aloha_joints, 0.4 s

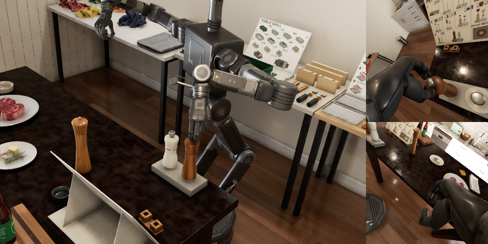R joints 86 86 -64 96 120 -84 -20, 372 -399 302, -16 19 -97, 76 64 0, 15, tips 17 26 107, 18 68 107, 6 44 74, -10 40 66, -21 39 60. L joints 53 96 -40 130 64 -102 93, 319 475 241, 1 0 -100, -45 -89 0, 31, tips 15 -23 124, 23 -69 125, 6 -70 125, -10 -40 66, -21 -39 59. Torso joints 385. Base. Camera 941 1566 1056, -40 -76 -52, -90 43 7
[0.925, 1.673, -0.693, 2.265, 1.113, -1.773, 1.624, 0.32, 0.015, -0.023, 0.124, 0.023, -0.069, 0.125, 0.006, -0.070, 0.125, -0.010, -0.040, 0.066, -0.021, -0.039, 0.059, 1.509, 1.493, -1.119, 1.676, 2.102, -1.467, -0.353, 0.16, 0.017, 0.026, 0.107, 0.018, 0.068, 0.107, 0.006, 0.044, 0.074, -0.010, 0.040, 0.066, -0.021, 0.039, 0.060, 0.385, 0.000, 0.000, 0.000]

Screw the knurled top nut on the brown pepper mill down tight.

[0.924, 1.666, -0.692, 2.265, 1.112, -1.782, 1.620, 0.22, 0.015, -0.030, 0.124, 0.023, -0.066, 0.125, 0.006, -0.066, 0.125, -0.010, -0.040, 0.065, -0.021, -0.039, 0.059, 1.509, 1.493, -1.119, 1.675, 2.103, -1.467, -0.353, 0.16, 0.017, 0.026, 0.107, 0.018, 0.068, 0.107, 0.006, 0.044, 0.074, -0.010, 0.040, 0.066, -0.021, 0.039, 0.059, 0.385, 0.000, 0.000, -0.001]
